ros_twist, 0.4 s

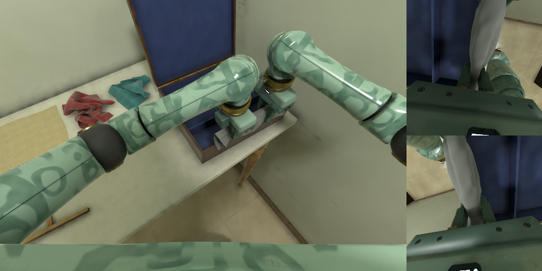R 497 -182 102, -2 -1 -100, 86 52 -2, 26. L 437 -83 99, 6 -9 -99, -86 -51 0, 16. Base. Head 0 58. Camera 133 0 566, 53 0 -85, 0 -100 0

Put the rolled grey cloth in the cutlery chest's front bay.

right_twist: {linear: {x: 0.077, y: 0.048, z: -0.002}, angular: {x: 0.00, y: 0.00, z: 0.00}}
right_gripper: {position: 0.022}
left_twist: {linear: {x: 0.076, y: 0.050, z: 0.000}, angular: {x: 0.00, y: 0.00, z: 0.00}}
left_gripper: {position: 0.012}
cmd_vel: {linear: {x: 0.000, y: 0.000}, angular: {z: 0.000}}
head: {pan: 0.00, tilt: 0.00}
